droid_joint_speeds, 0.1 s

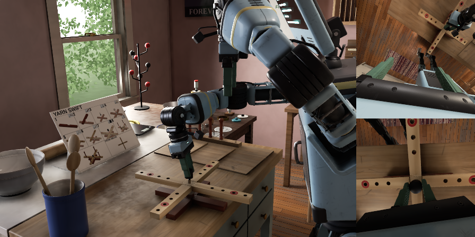R joints 98 -9 -96 49 -74 91 64, 469 77 118, -25 3 -97, 11 99 0, 31. L joints 150 53 -96 105 131 -114 60, 307 272 464, 0 0 -100, 0 -100 0, 110. Torso joints 513. Base. Camera 212 1215 645, 24 -93 -27, -97 -24 -3

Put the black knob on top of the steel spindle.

[-0.02, -0.03, -0.01, -0.03, -0.01, -0.02, 0.00, 0.81, 0.00, 0.00, 0.00, 0.00, 0.00, 0.00, 0.00, 0.00, 0.000, 0.000, 0.000, 0.00]
